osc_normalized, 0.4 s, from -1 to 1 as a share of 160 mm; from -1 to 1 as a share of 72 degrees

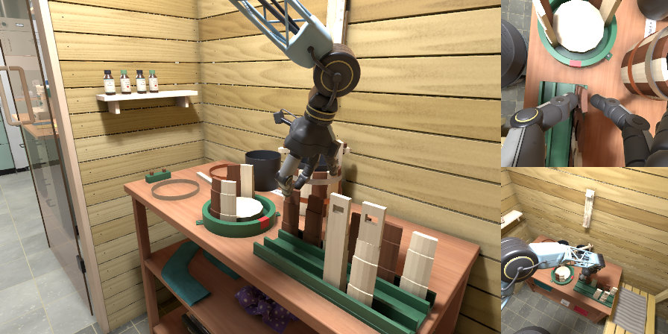R 464 -630 931, 26 23 -94, 80 -59 8, 18, tips 0 -22 175, 30 125 157, 0 19 178, -30 125 157. Camera -203 -622 1191, 94 14 -31, 14 -99 0

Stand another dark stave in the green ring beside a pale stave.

[-0.001, 0.003, -0.089, 0.000, 0.000, 0.000, 0.77, 0.000, 0.000, 0.000, 0.000, 0.000, 0.000, 0.000, 0.000, 0.000, 0.000, 0.000, 0.000]
